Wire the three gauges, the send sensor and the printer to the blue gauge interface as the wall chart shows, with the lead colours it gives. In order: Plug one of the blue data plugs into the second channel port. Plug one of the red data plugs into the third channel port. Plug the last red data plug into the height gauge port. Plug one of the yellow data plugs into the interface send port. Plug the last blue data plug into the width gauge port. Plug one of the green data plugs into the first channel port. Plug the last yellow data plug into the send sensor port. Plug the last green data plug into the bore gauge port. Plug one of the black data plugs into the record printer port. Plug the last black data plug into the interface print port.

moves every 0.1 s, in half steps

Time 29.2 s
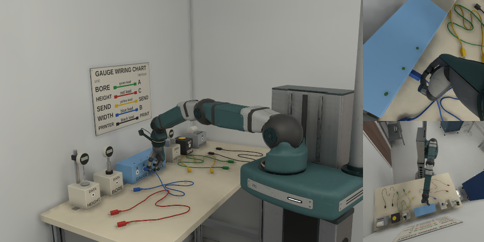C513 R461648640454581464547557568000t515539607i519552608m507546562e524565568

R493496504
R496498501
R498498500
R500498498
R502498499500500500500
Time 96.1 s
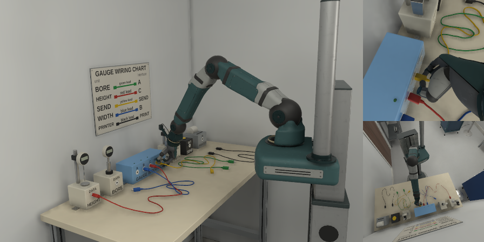C513 R470648663428568485546563563004t515533606i518560608m506546562e538528614

hold
hold
R483498512502498500500
hold
hold
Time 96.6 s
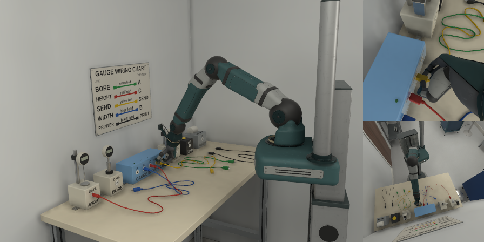C513 R469648664429568484546562563004t514534606i518560608m506546562e538528614

R490498506
R495498503
R498498500
R502500499
R503500497
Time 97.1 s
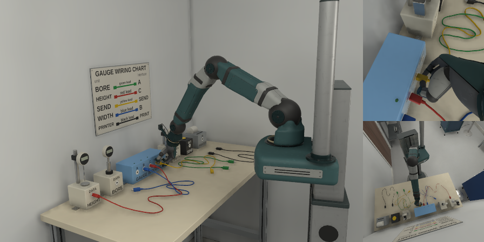C513 R469648664428568485545562564004t515533606i518560608m506546562e538528614

R505500497
hold
hold
hold
Rt503521486i504480486
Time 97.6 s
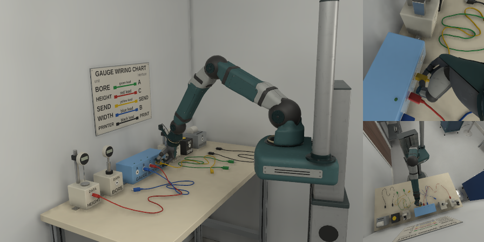C513 R469648663428568485545562564004t516533607i518559608m506546562e538528613

hold
hold
hold
R500500502
R495500503t503517491i503484490
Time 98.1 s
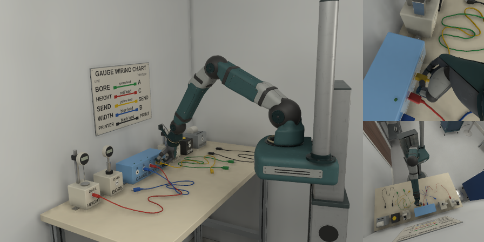C513 R469648663428568484545562564004t516533607i519559608m506546562e538528614

R495498503t501506497i501494497
Rt500499500i500501500
Rt501496501i501503500
Rt501494501i500505500
Rt501493500i499506499m500499505
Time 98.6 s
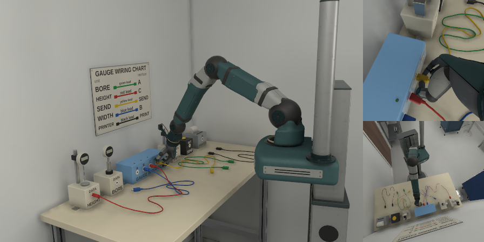C513 R469648664428568485545562564009t516530607i519562608m506546562e538528614

Rt501497499m500499506
Rt501500499i499502499m500500506
R502500500m500500506
R508494502500502500500m500499505
R514486501m500499504
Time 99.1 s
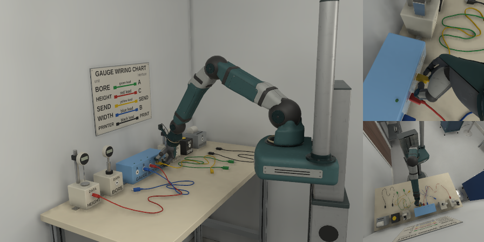C513 R469648664428568485546562563013t517527606i517566607m506544572e538527614

R524478502500504500500
R533472500500504500500
R541466492500504500500m500500501
R546464482500504500500
R547466477
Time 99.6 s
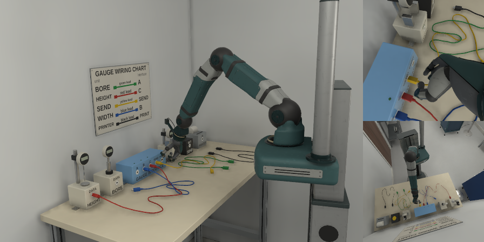C513 R478640662428568487548562562012t517528606i517566607m506544574e544518611

R545470476500502500500
R538476479
R529480482498502500500
R515488489
R505496497
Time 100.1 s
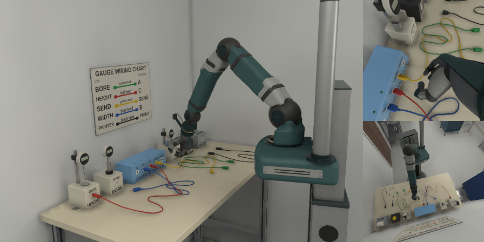C513 R487634658427568489549563561012t517528606i517566607m506544574e550510608

hold
hold
R494500492504492501500t500499500i500501500
R488498483508484500500
R481498470510476500500
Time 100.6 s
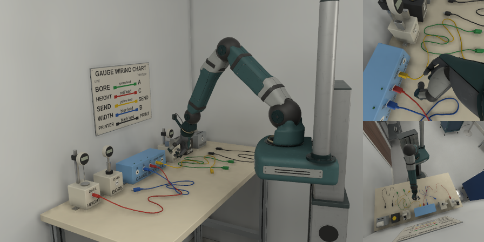C513 R486634656428568486545561565013t517527606i517567607m506544574e549510607

R474496463514470501500t500499500
R468496453518462500500
R462494445522456501500
R457496440524454502500
R456496436527452500500
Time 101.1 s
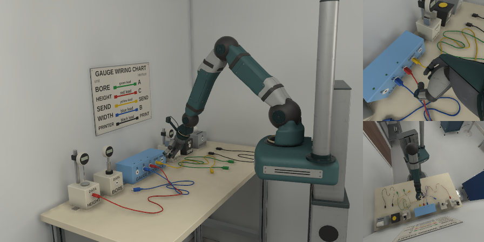C513 R478633643435571475519547586014t517526606i517567607m506544574e546509602

R456500436529452501500
R456504436529452501500
R455514433529452501500
R455526433531454501500
R457540434530456503500
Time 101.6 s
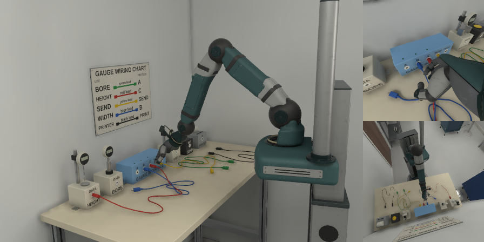C513 R467636627447579469478523595014t517526606i517567607m506544574e539512596

R458550438528458503500
R464552446524464502500
R470546453522470503500
R478534464516478504500
R485524476512486503500
